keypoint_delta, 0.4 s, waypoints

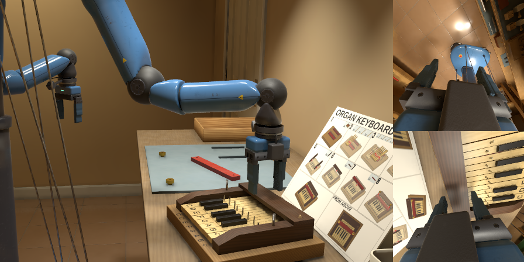R 174 350 994, 0 100 0, -93 0 -37, 59. L -481 315 1632, 0 100 0, 82 0 -58, 94. Base. Camera 1300, 0 21 98, 100 -2 0

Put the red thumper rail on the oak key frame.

R489478539487500494514500505 L500500500 B500500500
